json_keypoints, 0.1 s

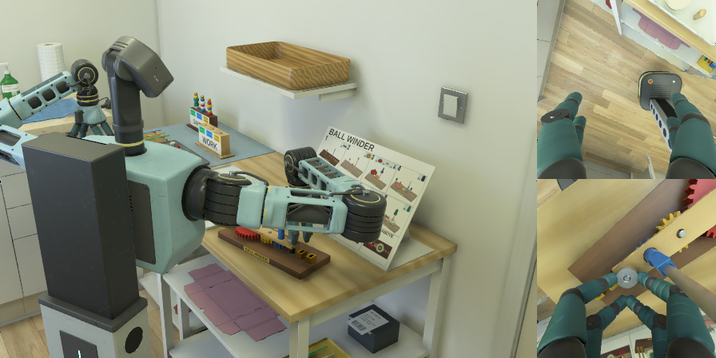R 398 -246 870, 1 0 -100, 81 59 0, 20, tips 18 -17 129, 19 19 131, -19 5 131, -19 -4 131. L 302 370 1046, 0 0 -100, 0 -100 0, 112, tips 19 66 131, 19 -66 131, -19 -66 131, -19 66 131. Base. Camera -819 -806 1620, 81 43 -40, 47 -88 0
{"right": {"points": [397.1, -245.3, 990.1, 382.0, -257.6, 870.0, 414.5, -234.1, 870.2], "thumb": [17.9, -17.2, 129.3], "index": [18.6, 19.1, 130.6], "middle": [-18.6, 4.7, 130.7], "ring": [-18.6, -4.1, 130.7]}, "left": {"points": [302.1, 370.3, 1166.3, 301.9, 304.5, 1046.3, 301.9, 436.2, 1046.3], "thumb": [18.6, 66.1, 131.0], "index": [18.6, -66.1, 131.1], "middle": [-18.6, -66.1, 131.1], "ring": [-18.6, 66.1, 131.0]}, "base": [0.0, 0.0, 0.000]}

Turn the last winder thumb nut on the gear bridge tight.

{"right": {"points": [394.7, -247.0, 990.6, 384.3, -253.2, 870.6, 407.0, -242.3, 870.6], "thumb": [18.4, 13.2, 111.1], "index": [18.6, -27.0, 95.1], "middle": [-18.6, -38.4, 88.2], "ring": [-18.6, 39.1, 87.6]}, "left": {"points": [302.1, 370.3, 1166.3, 301.9, 304.5, 1046.2, 301.9, 436.2, 1046.3]}}
